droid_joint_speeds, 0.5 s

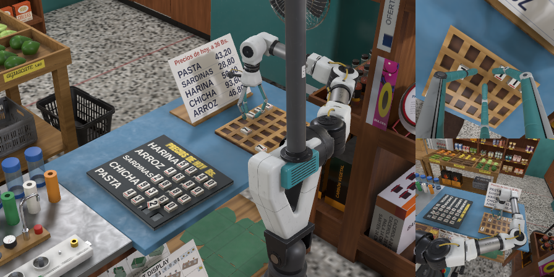R joints 90 64 -76 78 -94 98 -82, 590 -424 56, -1 1 -100, 9 -100 -1, 41, tips 0 -27 199, 24 14 200, -23 13 199. Torso joints 255. Base. Camera -830 1106 1383, 60 -56 -57, -67 -74 1

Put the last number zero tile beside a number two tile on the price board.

[0.02, -0.06, 0.04, -0.66, -0.10, -0.02, 0.20, 0.76, 0.000, 0.000, 0.000, 0.000, 0.000, 0.000, 0.000, 0.000, 0.000, 0.000, 0.000, 0.000, 0.000]
